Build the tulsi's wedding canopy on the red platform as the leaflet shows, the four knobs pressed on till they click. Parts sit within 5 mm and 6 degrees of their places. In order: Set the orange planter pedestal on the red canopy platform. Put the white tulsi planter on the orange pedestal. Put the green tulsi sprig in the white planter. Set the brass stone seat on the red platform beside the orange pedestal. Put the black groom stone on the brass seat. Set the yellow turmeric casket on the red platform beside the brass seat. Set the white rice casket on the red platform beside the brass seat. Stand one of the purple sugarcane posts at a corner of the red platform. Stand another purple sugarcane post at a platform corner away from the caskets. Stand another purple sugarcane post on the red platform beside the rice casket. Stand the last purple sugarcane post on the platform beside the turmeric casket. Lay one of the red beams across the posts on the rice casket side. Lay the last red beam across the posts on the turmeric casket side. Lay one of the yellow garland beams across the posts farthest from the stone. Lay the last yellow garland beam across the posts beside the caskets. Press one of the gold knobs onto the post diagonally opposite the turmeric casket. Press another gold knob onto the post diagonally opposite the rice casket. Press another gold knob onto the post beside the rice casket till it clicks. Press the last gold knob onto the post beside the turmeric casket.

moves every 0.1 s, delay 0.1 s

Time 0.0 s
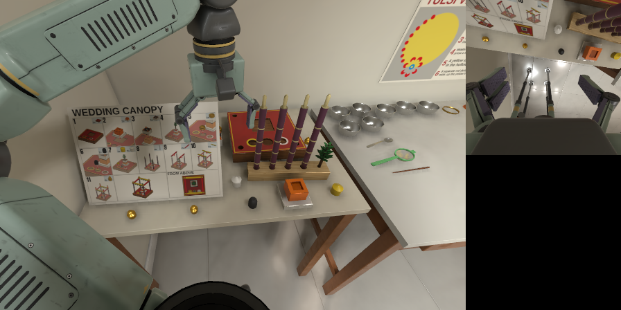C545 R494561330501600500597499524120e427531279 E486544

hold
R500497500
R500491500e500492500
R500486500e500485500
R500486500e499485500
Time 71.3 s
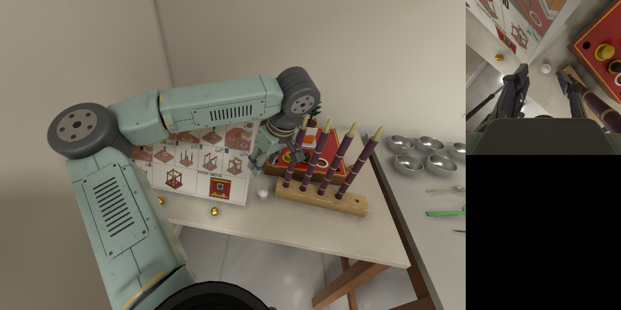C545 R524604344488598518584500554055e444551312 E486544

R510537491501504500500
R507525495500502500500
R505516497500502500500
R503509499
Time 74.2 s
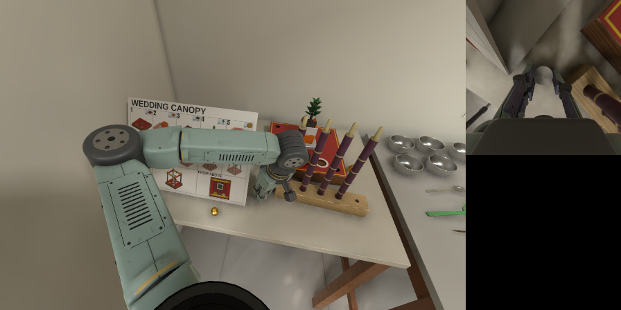C545 R527635344488597521587501549032e446566317 E486544

hold
hold
hold
R500492500
R500482500500499501500e501494500
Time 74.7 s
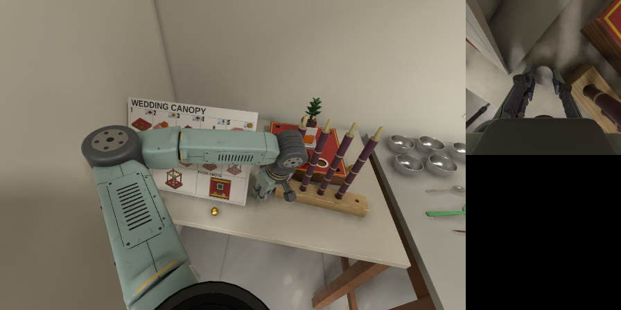C545 R527635344489597520587500549032e445566316 E486544

R501471498500498501500
R502464495500497500500
R502456492500495500500
R501449490500494500500
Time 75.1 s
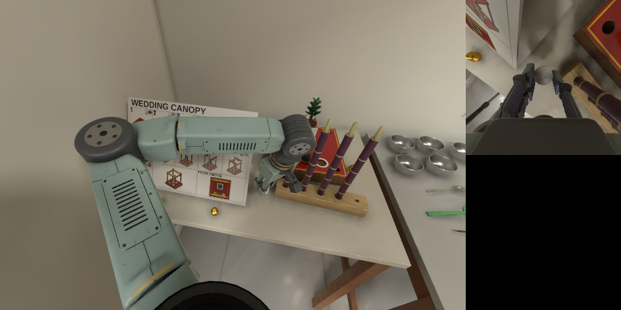C545 R527622343488597521586500552032e445561316 E486544

R500443493500492500500
R497441498500491500500
R494441507500491501500
R493442515500492501500
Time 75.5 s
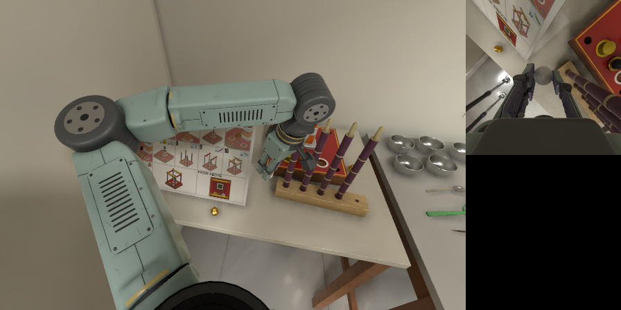C545 R526598341486597519579500561032e447549313 E486544

R494444521500493500500e510478497
R496447522500494500500
R499453521500496500500
R502460518
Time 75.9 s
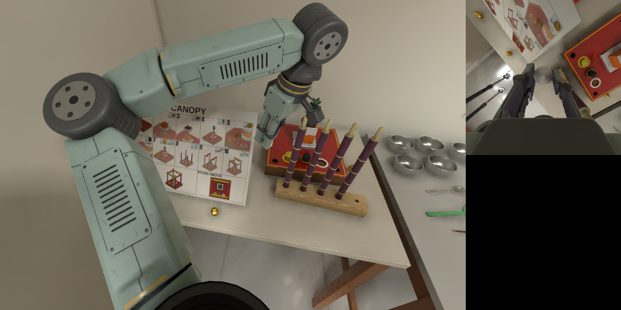C545 R524576349484597517573500568032e450539311 E486544

R503468515
R503477510
R502488506
hold
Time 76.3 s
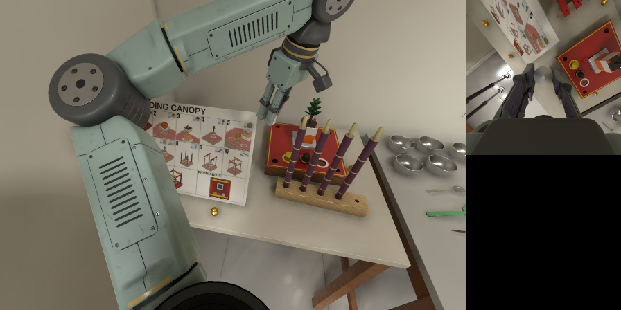C545 R525563354484597517573500569032e456533311 E486544

hold
R500500500500499500500
hold
hold
